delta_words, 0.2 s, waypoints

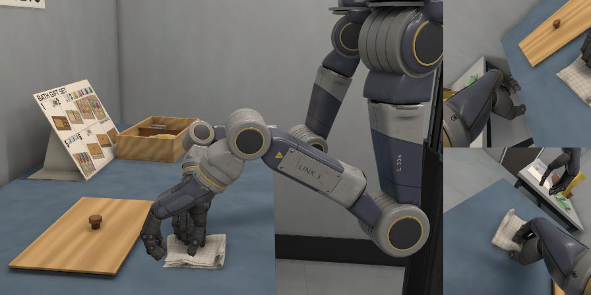R -38 459 943, 4 100 -7, -8 -7 -99, 22, tips 15 26 125, 21 62 126, 4 64 125, -13 63 122, -28 66 109. L -69 368 718, 0 100 0, 100 0 -8, 36, tips 15 -22 124, 21 -72 125, 4 -73 125, -13 -73 121, -27 -75 109. Base. Camera 475, 0 26 97, 100 -2 0

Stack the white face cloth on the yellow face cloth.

R left 1 down 1 near 4 tipaway 0 close 10t500506500i500493500m500495500r500495500l500495500 L right 0 open 1t500500500i500500500m500500500r500500500l500500500
